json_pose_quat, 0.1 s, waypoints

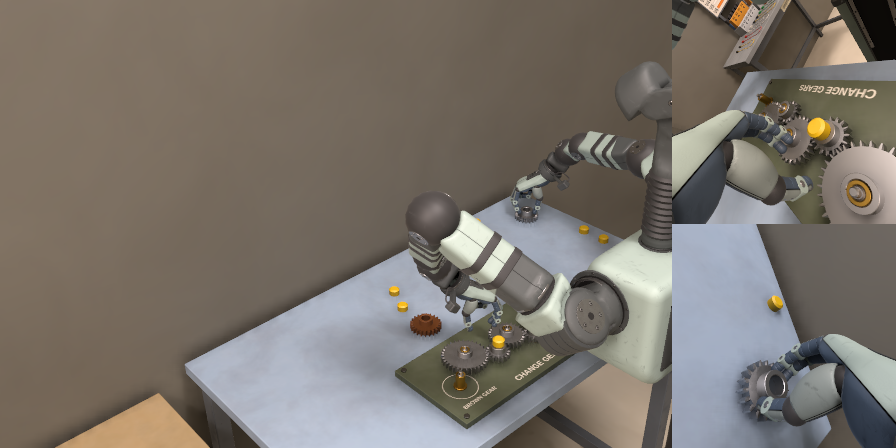R 654 -394 27, 0 0 -100, 84 54 0, 27, tips 13 18 105, 20 57 105, 5 57 105, -8 34 55. L 357 114 82, -1 -2 -100, 38 93 -3, 38, tips 12 -14 104, 20 -66 105, 6 -64 105, -9 -35 50. Base. Camera -586 1197 1209, 68 -52 -52, -63 -77 -6
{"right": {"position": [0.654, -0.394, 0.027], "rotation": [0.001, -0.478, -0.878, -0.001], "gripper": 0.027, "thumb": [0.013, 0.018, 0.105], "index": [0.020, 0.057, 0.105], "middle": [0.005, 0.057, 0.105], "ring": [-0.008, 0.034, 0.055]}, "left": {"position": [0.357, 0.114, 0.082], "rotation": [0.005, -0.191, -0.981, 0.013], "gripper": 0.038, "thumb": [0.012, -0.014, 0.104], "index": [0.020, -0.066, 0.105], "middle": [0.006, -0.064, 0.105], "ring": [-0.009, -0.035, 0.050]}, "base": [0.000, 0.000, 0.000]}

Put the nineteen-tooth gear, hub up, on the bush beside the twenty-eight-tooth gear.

{"right": {"position": [0.654, -0.395, 0.031], "rotation": [0.002, -0.478, -0.879, 0.001], "gripper": 0.010, "thumb": [0.015, 0.040, 0.098], "index": [0.019, 0.046, 0.102], "middle": [0.004, 0.045, 0.101], "ring": [-0.008, 0.034, 0.052]}, "left": {"position": [0.427, 0.123, 0.074], "rotation": [0.005, -0.191, -0.982, 0.009], "gripper": 0.046, "thumb": [0.012, -0.010, 0.104], "index": [0.020, -0.068, 0.105], "middle": [0.006, -0.068, 0.105], "ring": [-0.009, -0.034, 0.055]}}
